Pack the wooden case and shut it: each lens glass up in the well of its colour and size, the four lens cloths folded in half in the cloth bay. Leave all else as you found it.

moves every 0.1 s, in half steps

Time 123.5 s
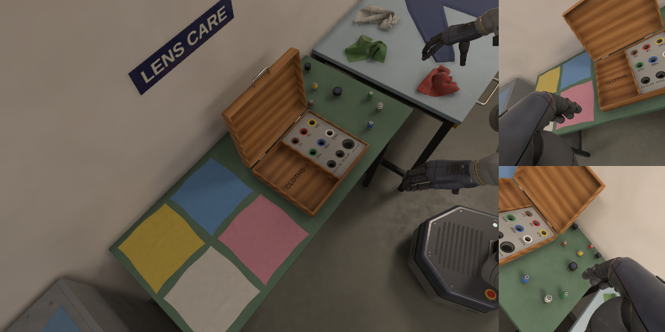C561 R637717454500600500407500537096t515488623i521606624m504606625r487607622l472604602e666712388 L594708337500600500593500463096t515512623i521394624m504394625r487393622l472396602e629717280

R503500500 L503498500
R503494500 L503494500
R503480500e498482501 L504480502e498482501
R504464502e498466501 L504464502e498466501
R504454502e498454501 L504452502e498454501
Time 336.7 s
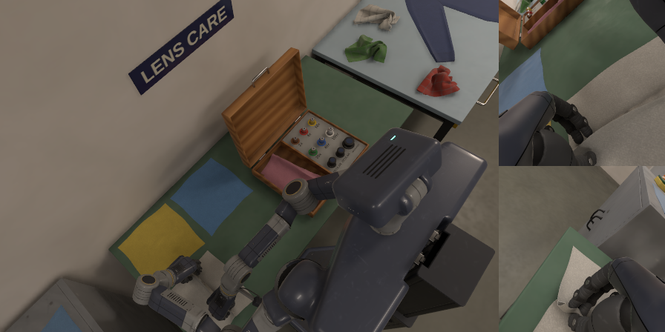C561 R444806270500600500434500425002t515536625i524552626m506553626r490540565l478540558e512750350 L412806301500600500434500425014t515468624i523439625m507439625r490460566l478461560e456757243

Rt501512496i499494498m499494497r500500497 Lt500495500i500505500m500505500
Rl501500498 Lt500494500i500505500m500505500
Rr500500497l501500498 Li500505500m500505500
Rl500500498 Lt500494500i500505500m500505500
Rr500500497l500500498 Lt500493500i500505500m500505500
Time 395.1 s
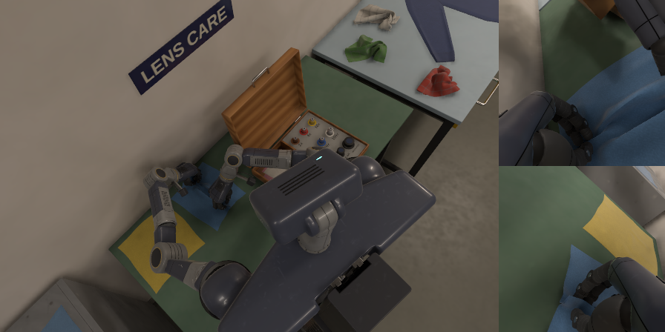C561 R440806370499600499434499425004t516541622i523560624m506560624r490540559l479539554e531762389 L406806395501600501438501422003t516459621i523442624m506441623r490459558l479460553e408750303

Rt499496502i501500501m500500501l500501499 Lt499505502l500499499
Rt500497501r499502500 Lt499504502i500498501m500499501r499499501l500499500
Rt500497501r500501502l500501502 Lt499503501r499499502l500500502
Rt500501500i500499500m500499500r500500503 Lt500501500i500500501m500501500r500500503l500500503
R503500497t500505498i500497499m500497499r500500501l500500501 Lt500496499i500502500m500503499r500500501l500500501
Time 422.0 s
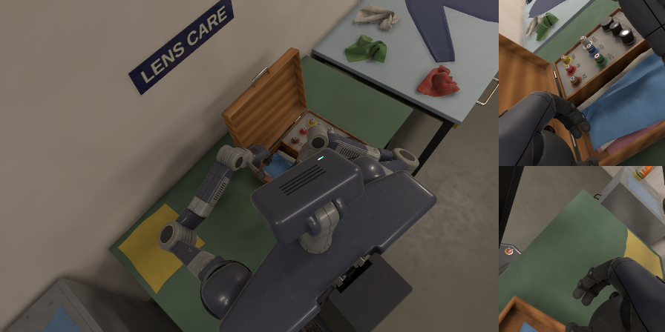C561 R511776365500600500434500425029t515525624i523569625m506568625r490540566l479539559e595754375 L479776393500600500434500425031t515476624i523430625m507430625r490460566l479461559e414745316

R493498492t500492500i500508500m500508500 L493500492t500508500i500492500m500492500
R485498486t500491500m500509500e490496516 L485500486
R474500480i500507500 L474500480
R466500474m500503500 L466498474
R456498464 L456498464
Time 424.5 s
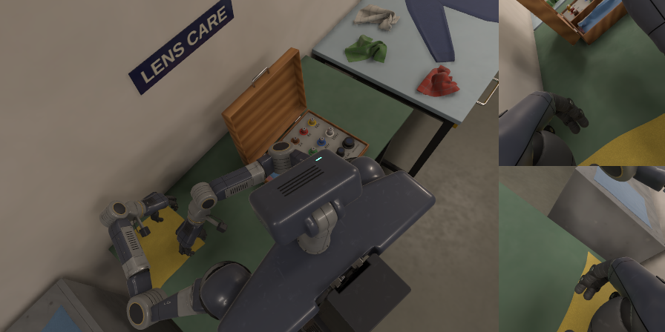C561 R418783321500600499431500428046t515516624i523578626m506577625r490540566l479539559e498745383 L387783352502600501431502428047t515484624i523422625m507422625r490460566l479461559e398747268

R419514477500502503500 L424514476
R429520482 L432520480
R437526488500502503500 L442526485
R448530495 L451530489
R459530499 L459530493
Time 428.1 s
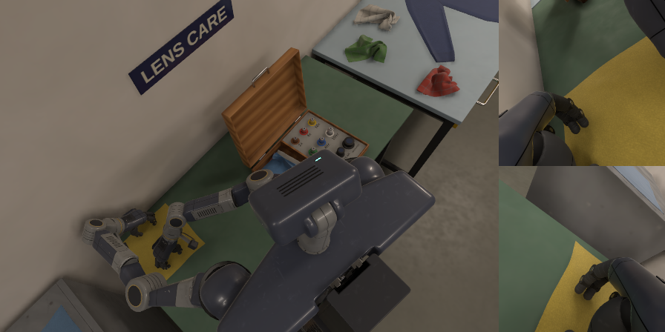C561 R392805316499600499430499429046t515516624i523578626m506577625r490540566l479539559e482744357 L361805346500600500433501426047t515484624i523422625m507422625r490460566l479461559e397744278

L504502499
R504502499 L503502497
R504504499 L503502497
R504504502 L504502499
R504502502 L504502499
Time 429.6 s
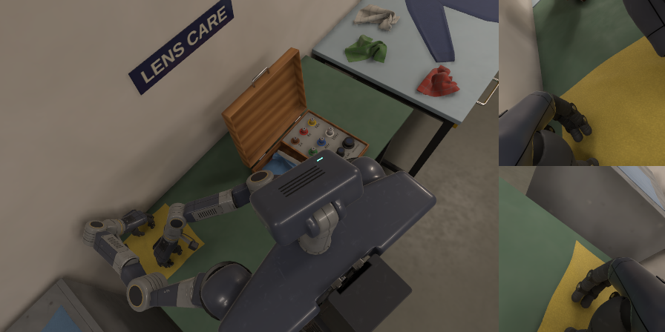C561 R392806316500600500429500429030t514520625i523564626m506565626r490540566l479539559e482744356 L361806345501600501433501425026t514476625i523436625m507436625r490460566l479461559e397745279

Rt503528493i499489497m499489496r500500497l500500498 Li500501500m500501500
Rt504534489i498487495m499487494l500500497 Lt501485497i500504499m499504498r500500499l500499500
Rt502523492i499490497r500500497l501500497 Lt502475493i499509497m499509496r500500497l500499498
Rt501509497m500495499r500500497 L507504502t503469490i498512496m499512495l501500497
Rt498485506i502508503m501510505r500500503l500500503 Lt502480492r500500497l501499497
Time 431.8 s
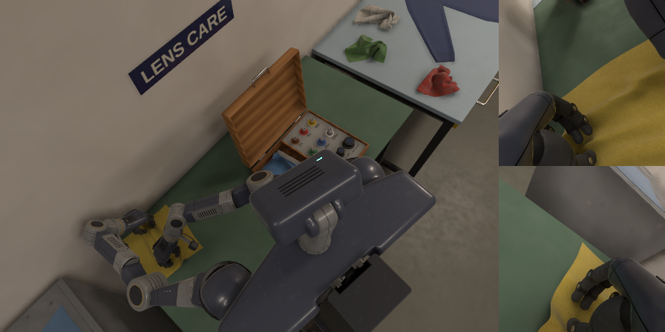C561 R392806316499600499429499429018t515530624i524564625m506562626r490540566l479539560e482744356 L362806346501600501433502425017t515468624i524435626m506438625r490460566l479461559e397745279

Lt499508501i499502500
Rt500498501i500498500
Lt500506501i499502499
R504502502 Lt500505501i500503499
R504500502t500499501 L500500497t500504501
R504494502502498499500 L500494497498500501500i500501500
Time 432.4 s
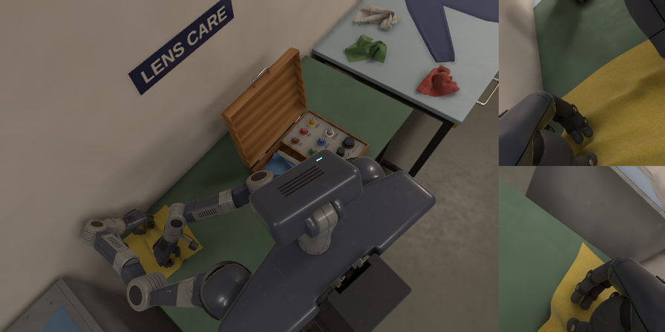C561 R392806316500600499429499429016t515531625i524562625m506562626r490540566l479539560e482744356 L362806346501600501433501425019t515471625i524438625m506438625r490460566l479461559e397745279

R504488502e498490504 L500488497t500503501
R504482499t500500499e497488508 L503482497t500499500
R504480499t500502499 L503478497t500496499
R504484499 L503482497500502503500t500495499
R503490500 L503488500
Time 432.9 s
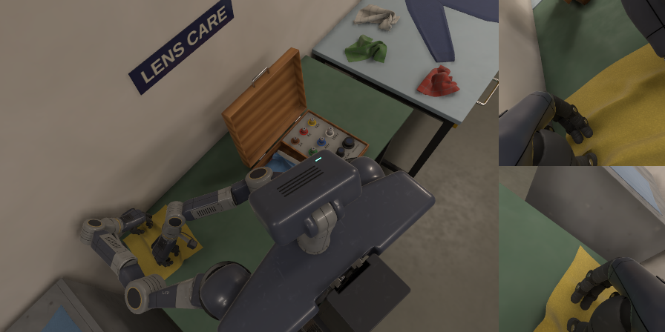C561 R392802316500600500430500429016t515531624i524562625m506562626r490540566l479539560e482742358 L361802345500600501433500426018t515471625i523438626m506438625r490460566l479461559e397744277

R503494500 L503494500500500500500
hold
hold
hold
Rt500494500i500507500m500507500 L506496500t500506500i500494500m500494500
R503498497t500485500i500515500m500516500 L507496502t500514500i500485500m500485500
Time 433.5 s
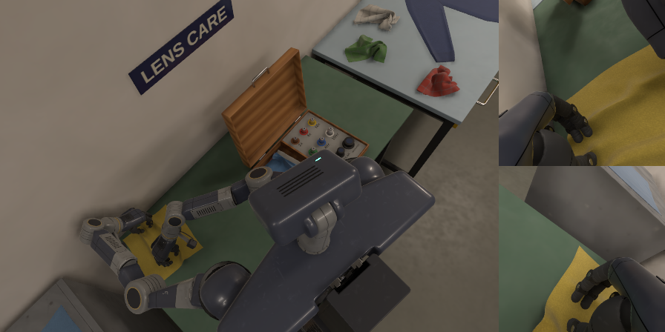C561 R392802316500600500430500429022t515528624i524566625m506566626r490540566l479539560e482742359 L362802346500600501433500426022t515472625i523435626m506434625r490460566l479461559e397744277

R500496497500502503500t500478500i500521500m500520500 L507498502t500518500i500482500m500482500
R500496497500504503500i500517500m500517500 L507496502500502500500
R502496499500504500500 L508496503
R502496499500504500500 L508496503
L508498503
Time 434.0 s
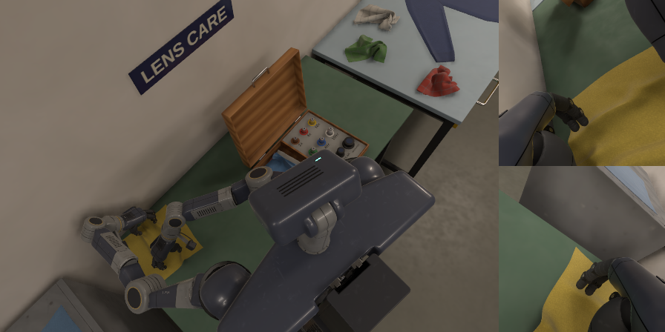C561 R391801315499600500428499431062t515508624i524585625m506585626r490540566l479539560e482742359 L363801347500600500432501426053t515487625i524419626m506419625r490460566l479461559e397744277

R502498499500502500500 L507498502
R502500499500502500500 L507498502
R502500499500502500500 L506500500
R503502497500502500500 L504502499500502500500
L504502499
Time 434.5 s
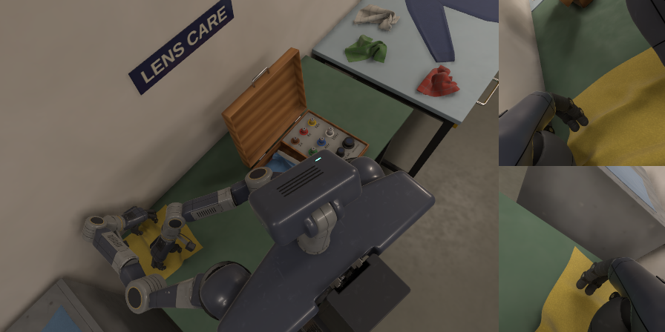C561 R391802315500600500427499432063t515508624i524586625m506586626r490540566l479539560e482742358 L363802347500600500432501427054t515488625i524419626m506419625r490460566l479461559e397744277

R504502499 L504502502
R503504500 L503504500
R503506500 L504504499
R504504499 L504504499
R504504499 L502504499
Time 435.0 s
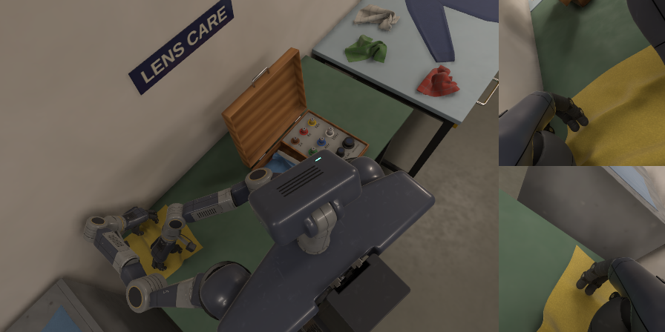C561 R391803315499600500427499432063t515508624i524586625m506586626r490540566l479539560e482743358 L364803347500600500432501427054t515488625i524419626m506419625r490460566l479461559e397745278

R503504500 L503504500
R503504500 L503502500
R504502499 L504502499
R504500499
hold
hold
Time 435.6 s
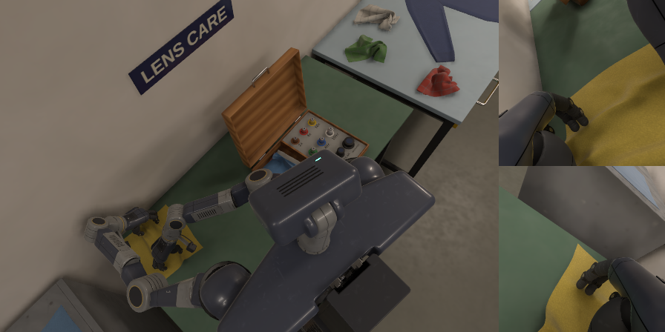C561 R391804315499600500427499432063t515508624i524586625m506586626r490540566l479539560e482743357 L364804347500600500432501427054t515488625i524419626m506419625r490460566l479461559e397745278

R503500500 L502500499
R503502500 L502502499
R503504500 L503502500
R503504500 L503504500
R503504500 L503504500
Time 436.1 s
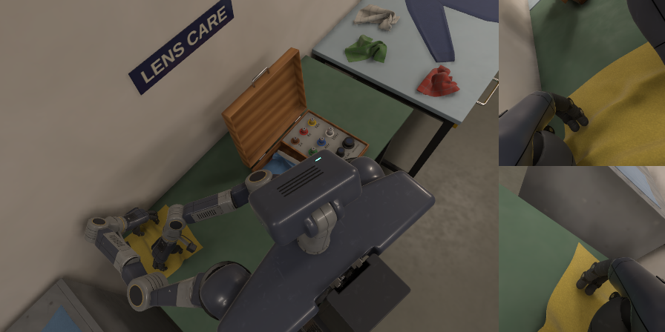C561 R390805315499600500427499432063t515508624i524586625m506586626r490540566l479539560e482743356 L363805347500600500432501427054t515488625i524419626m506419625r490460566l479461559e397745279

R503504500500502500500 L504504499498498501500
L503502497
R506502500 L503500497500500500500
Li500499500
Rm500501500
hold
Rt501499500
Rt501505500i500496500m500496500 Lt500496500i500504500m500504500
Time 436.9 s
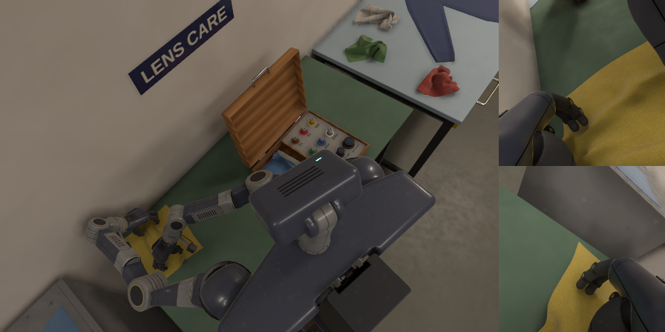C561 R391806315499600500426499433063t514508624i524586625m506586625r490540566l479539560e482744356 L363806347500600500432500427054t515488625i523419626m506418625r490460566l479461559e398746279

Rt501512500i500488500m500488500 L502502499t500488500i500512500m500512500
R503502500i500488500
Rt500512500i500488500m500488500 Lt500488500i500513500m500512500
Rt500502500i500488500m500488500 Lt501488500i500507500m500507500
Rt500498500i500489500m500488500 Lt501489499i500507499m500505500
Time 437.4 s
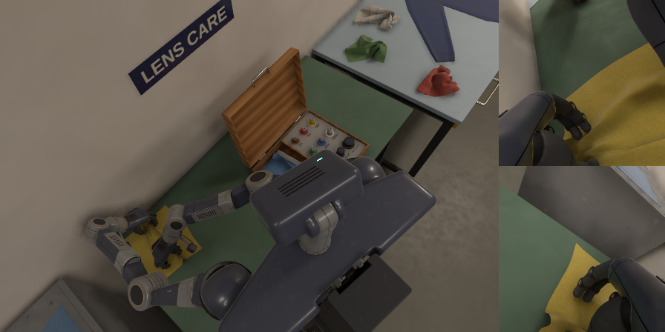C561 R391806315500600500426500433041t515515625i524570626m506572625r490540566l479539560e482743356 L363806347500600500432500427030t515476625i524430626m506432626r490460566l479461559e398745279

Ri500494500m500495500 Lt500494499i500508499m500505500
Ri499495500m500495500 Lt500493498i500505499m500503499
R507504502t501513498i499493498m500496498r500500499l500500499 Lt501483495i499508498m500507497r500500498l500499498
Rt502525496i498488496m499491496r500500497l500500497 L507502502t503474491i498512496m499511495r500500497l501500497
Rt502532492i498483494m499487494l501500497 Lt502478492l501500497
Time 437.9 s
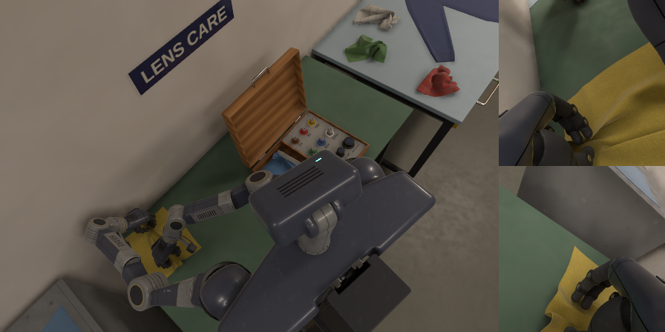C561 R390806315499600499426499433028t515519624i524564626m506562624r490540565l479539559e482744356 L363806347500600500432500427008t515463622i523440624m506440623r490460565l479461558e398746279

Rt502524493i498486495m499489496r500500497 Lt501489496r500500497l501500497
Rt501515495i499491498m500492498r500500497l501501497 Lt500495499i499504499m500503500r500500497
Ri499492499m500495500 L502500499t500499500i500503499m501501500l500500498
Rt501508498m500496500r500500497l500500498 Lt499502501i500502500m501501501r500500497l500500498
R503500500t500505499i499493499m500497501r500500497l500500498 Lt499504502i500501500m500500501l500500498
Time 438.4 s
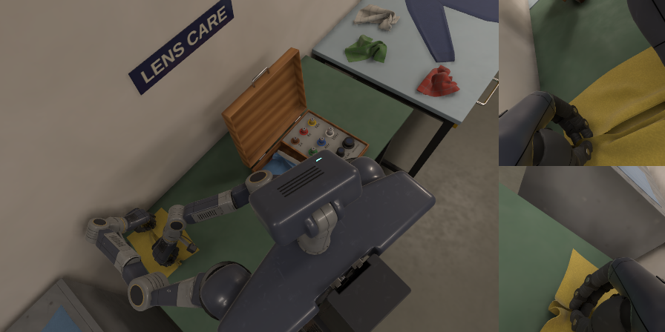C561 R391806315500600500426499433000t516539621i523551623m506550621r491540560l479540555e482744356 L363806347500600500432500427000t517457621i523443624m506443623r490460560l479461554e398746279

Rt500502500i499495499m500498501l500500498 Lt499505502i500500501m500499501r500499498l500499498
Rt499500501i500496500m500499501r500501498l500501498 Lt499505502l500499500
Rt499499501m500500501 Lm500499501r499498500
Rt499499501i500497500m500500501r499502499l500501499 Lt500503501m500499501r499499502l500500502
Rt500498501m500500501r499502500l500500501 Lr500500503l500500503
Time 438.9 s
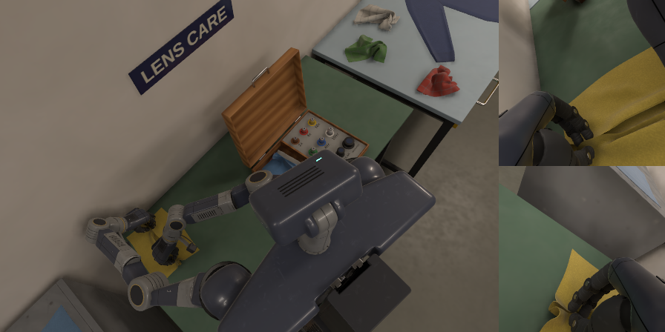C561 R390806315499600500426499433000t515536623i523549625m506549623r490541557l479541552e482744356 L363806347500600500432501427005t515462623i523443625m506442625r490459559l479460553e398746279

Ri500499500r499501502l500500502 Lr500501503
Rt500499501m500500501r500500503l500499503 Lt500502501r500501503l501501502
Rr500499504l501499503 Li500499501l501501502
Rt500499501 Lr500500502
Ri500499500r500499503l501500502
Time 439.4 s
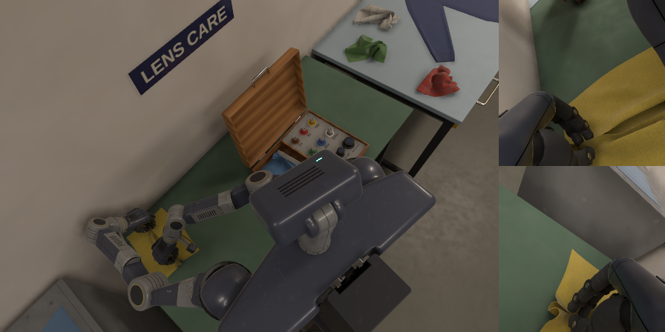C561 R390806315499600500426499433000t515535624i524548625m506549625r490541561l479540556e482744356 L363806347500600500432500427006t515463624i523443625m506442625r490460563l479461557e398745279

Rl500500502 Lr500500501l500500501
Li501499500
R505500503t500498501i500503501m501504501r500500501 Lr500500501
R507496502t500496500i501512502m501511501r500500502l500500501
R507492502t500495500i500511500m500514500l500500502
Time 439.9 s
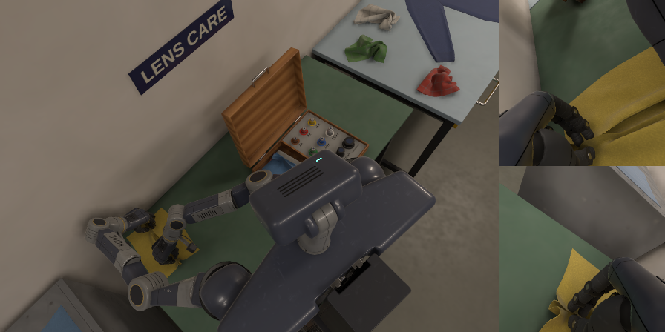C561 R391806315500600500426499433001t515534624i524550626m506551625r490541564l479540558e482744357 L363806347500600500432500427006t516463624i524443625m506442625r490460565l479461558e398745279

R505492503t500495500i500513500m500512500r500500502
R504494502
Rt500499500i500506499
hold
hold
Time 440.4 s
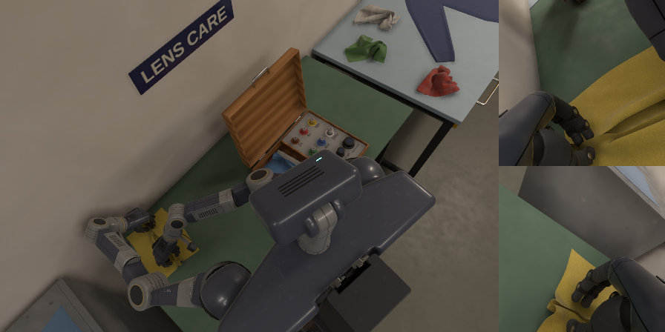C561 R391805316500600500426500433020t515529624i524564625m506565625r490541566l478540560e482744358 L363806347500600500432500427006t516463624i524443625m506442625r490460565l479461558e398745279

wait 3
R503500500t500505500i500496500m500495500 L504500499t500497499i500502500m500502500
R503502500 L504498499t500494498i499503499m500504499r500500497l500499498
Ri500496500m500495500 Lt500493498i499503499l501500497
Rt500504500i500496500m500494500 L503496497i499503499r500500497l501499497
Rt500504500i500496500 Lr500500497l501499498
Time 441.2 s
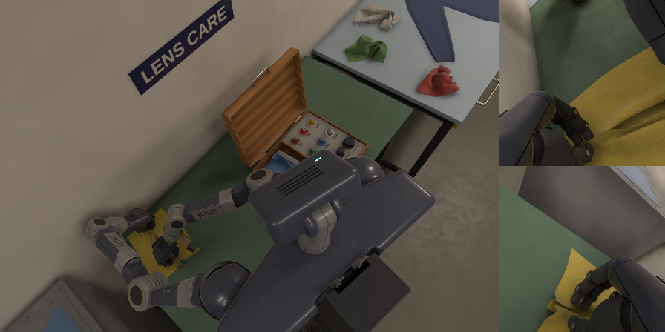C561 R391805316500600500426499433010t515534624i524559625m506559626r490541566l478540560e482744357 L363806347500600500432500427000t516459623i523445624m506445624r490460562l479461556e398746279

Rt500504500i500496500m500494500 Lm500502499l500500498
Rt500504500i500495500m500494500 Lt500497499r500500497l500500498
Rt500504500m500494500 Ll500500498
Rt500504500i500495500m500494499 L503498500r500499497l500499498
Rt500505500i500495500m500495499
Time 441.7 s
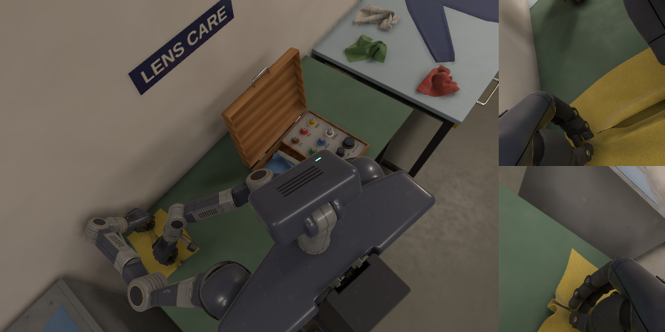C561 R391805316500600500426499433000t515539625i524553625m507551626r490541566l478540560e482744358 L363806347500600500432500427000t516459623i523445625m506445624r490459558l479460552e398746279

Rt500506500i500495500 Ll500499499
Rt500507500i499495499 Lr500499499l500499499
Rt500507498m499494498
Rt501512495i498495498m498491496r500500497l501500498 Lr499499499
Rt501515495i498493497 Lr499499499
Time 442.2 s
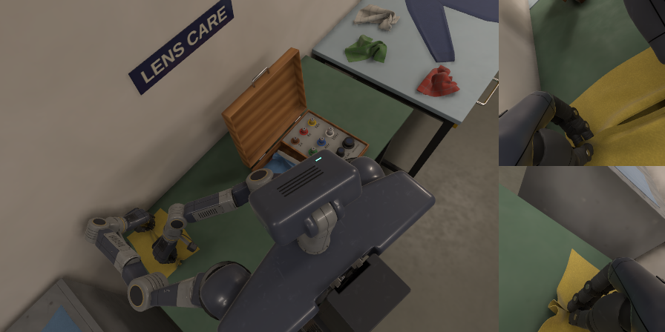C561 R391805316500600500426499433000t515539626i524549625m507550627r490541565l478540559e482744358 L363806347500600500432500427000t516459623i523445625m506445624r490458556l478458551e398746279

Rm499492496r500500497l501500497
Rr500500497 Lr500499500
Rl501500498
Rr500500497l500500498
Rl500500498
Rt501514496i498495498m499493496
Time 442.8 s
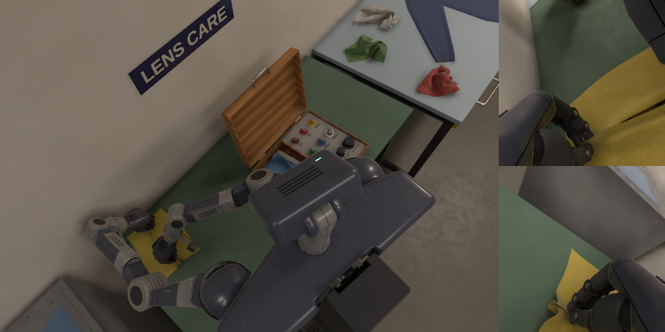C561 R391805316500600500426499433000t515540626i524548625m507550627r490540560l479540555e482744358 L363806347500600500432500427000t516459623i523445625m506445624r490457556l478458551e398746279

R504496499t500503499i500505502m500503499r500500501l501500500
R504492499t500483500i502523503m501519500r500500502l500500503
R503488500t501472499i501532501m500537500r500500506
R503484500t500468499i499531499m500529499
R502484499500500503500t500480498i498515498m499518498l500500502
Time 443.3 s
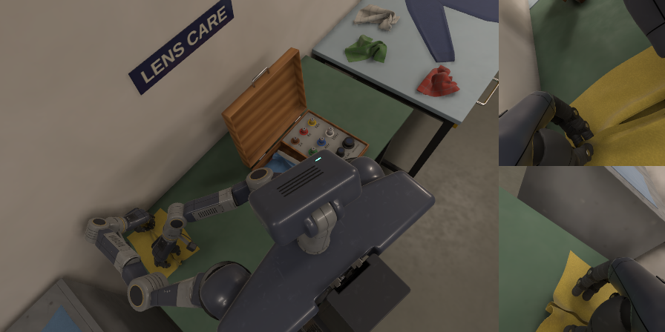C561 R391803316500600500426500433048t515516626i525578627m507582627r490540565l479540557e482743358 L363806347500600500432500427000t516459623i523445625m506445624r490457556l478458551e398746279

R502488499498500504500i499509499
R502492499495500504500l500500502
R500494497494500505500
R499496496495500507500
R500496494495500507500
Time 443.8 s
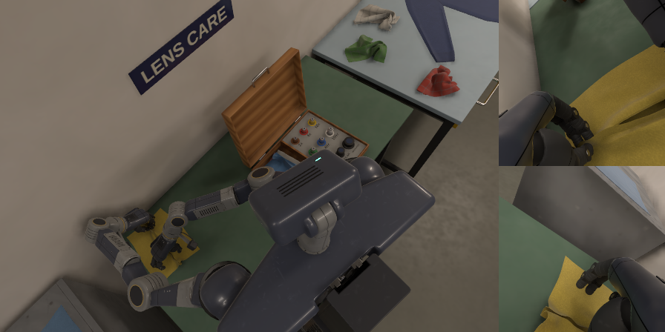C561 R390801315495600496426494433064t515507624i524586626m506587626r490540566l478540559e484745360 L363806347500600500432500427000t516459623i523445625m506445624r490457556l478458551e398746279

R500496494492500507500
R499496496492500507500
R497496497494500508500
R500498497495500507500
R502500496497500505500
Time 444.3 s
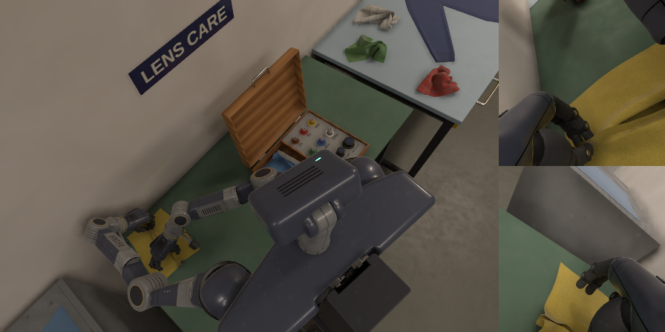C561 R389801314489599490427485433064t515507624i524586626m506587626r490540566l478540559e486747361 L363806347500600500432500427000t516459623i523445625m506445624r490457556l478458551e398746279

R500502497495500504500
R502504499497500503500
R503508497
R503506497
R504504499
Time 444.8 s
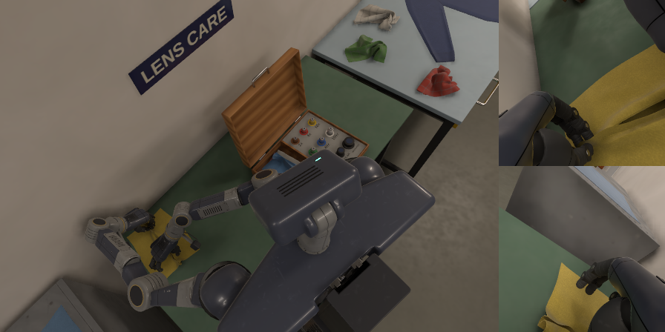C561 R388803313487599489427483434064t515507624i524586626m506587626r490540566l478540559e486749360 L363806347500600500432500427000t516459623i523445625m506445624r490457556l478458551e398746279

hold
hold
R503498500
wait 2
R503500500
hold
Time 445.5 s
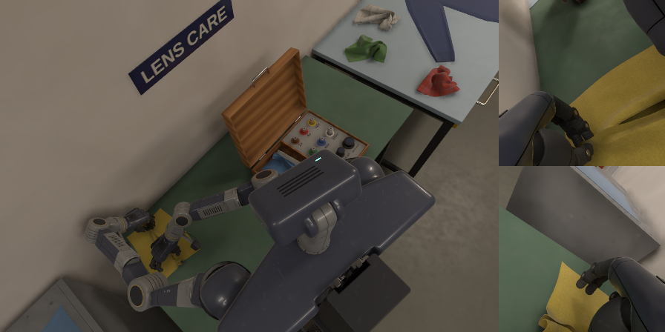C561 R388803313487599489427483434064t515507624i524586626m506587626r490540566l478540559e486749360 L363806347500600500432500427000t516459623i523445625m506445624r490457556l478458551e398746279

R503502500
R503504500
R503504500
R503502500
R503502500498498501500
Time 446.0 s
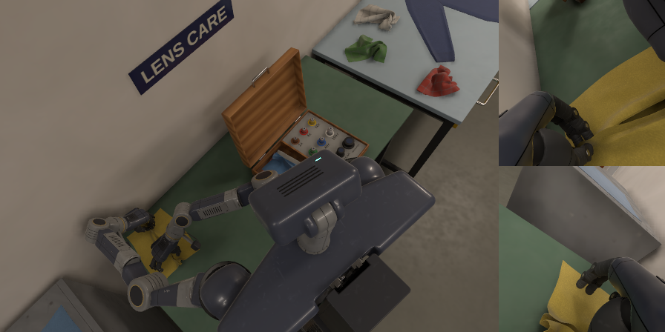C561 R388804313487598489427483434064t515507624i524586626m506587626r490540566l478540559e486749359 L363806347500600500432500427000t516459623i523445625m506445624r490457556l478458551e398746279

hold
R504502499500500500500
hold
hold
R506502500t499500501
R508502503
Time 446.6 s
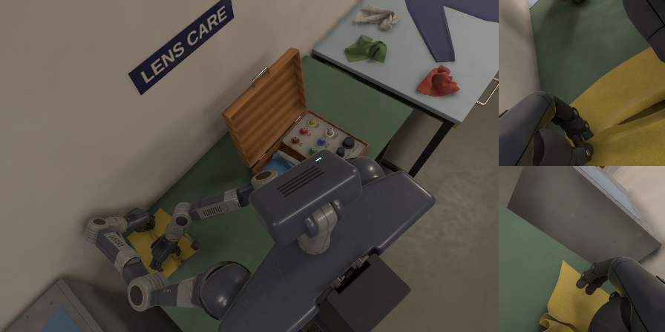C561 R388804313487598488428483433064t515507624i524586626m506587626r490540566l478540559e486749359 L363806347500600500432500427000t516459623i523445625m506445624r490457556l478458551e398746279

R510502505
R511504506
R514504509t499497500
R515504511t500495500e506502513
R515504511t500493500
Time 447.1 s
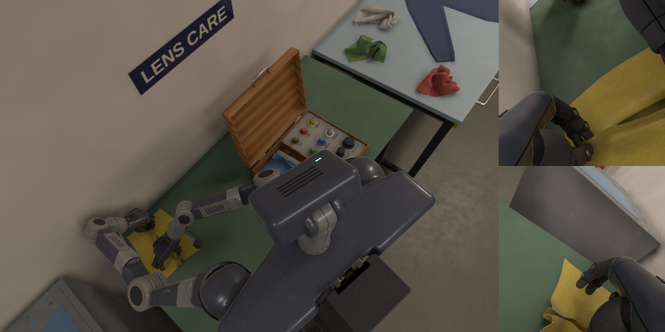C561 R390804315487598488428482433059t515512625i524586626m506587626r490540566l478540559e488750362 L363806347500600500432500427000t516459623i523445625m506445624r490457556l478458551e398745279

R515504511t500492499
R514506509t500491499
R515506511t500490499
R514506509t500490499
R512506508
